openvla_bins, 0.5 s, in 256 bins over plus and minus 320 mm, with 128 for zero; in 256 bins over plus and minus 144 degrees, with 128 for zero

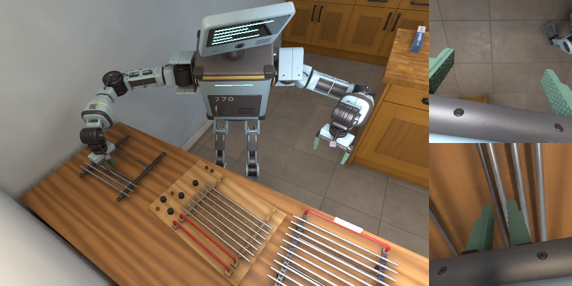R -501 115 1159, 7 70 71, -53 63 -57, 18. L 475 43 994, 7 69 72, -69 -48 54, 110. Base. Camera 1754, -8 -70 -71

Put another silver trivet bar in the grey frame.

174 128 103 129 128 130 42 128 128 128 128 128 128 255 128 128 128
